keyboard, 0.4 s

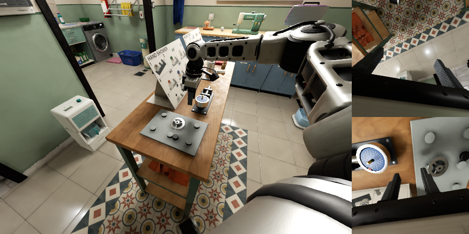R 73 340 488, 0 100 0, -33 0 -94, 44. L -388 176 36, 0 100 0, -89 0 -45, 110. Base. Head -27 43. Camera 453, 0 68 73, 100 0 0

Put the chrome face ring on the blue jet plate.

R> a54 f37 s52 x4
